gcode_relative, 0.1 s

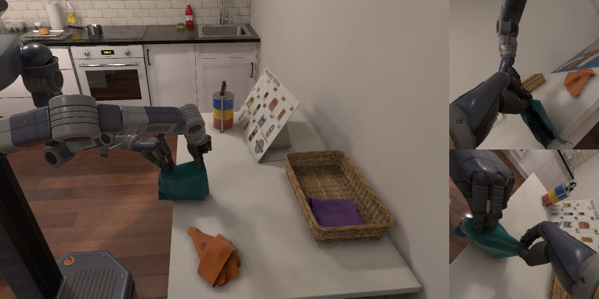R 614 -22 982, 15 -11 -98, 0 99 -11, 0, tips 17 42 122, 23 57 125, 6 56 124, -10 43 56, -22 42 51. L 508 -24 978, 62 -35 -71, -66 25 -70, 0, tips 16 -39 125, 26 -48 125, 8 -50 127, -10 -43 56, -22 -42 51. Base. Camera 630 -875 1604, 7 83 -55, 100 -8 0

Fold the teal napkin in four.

T1 G91 G1 X0.0 Y6.4 Z-2.0
T2 G91 G1 X0.3 Y6.4 Z-2.1 A-0.8 B-0.2 C0.0 S0.0
